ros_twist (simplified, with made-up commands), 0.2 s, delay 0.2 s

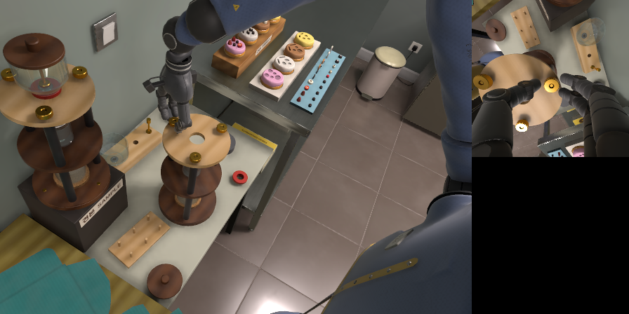R 771 19 1096, 0 0 -100, 94 -35 0, 34, tips 0 -29 176, 15 27 178, -15 27 178. Camera 298 517 1816, 29 -56 -77, -75 -64 18

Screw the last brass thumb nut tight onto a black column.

twist: {linear: {x: 0.000, y: -0.008, z: -0.001}, angular: {x: 0.01, y: 0.00, z: -0.10}}
gripper: {position: 0.025}
thumb: {thumb_x: 0.000, thumb_y: 0.020, thumb_z: 0.000}
index: {index_x: 0.000, index_y: -0.021, index_z: 0.000}
middle: {middle_x: 0.000, middle_y: -0.021, middle_z: 0.000}
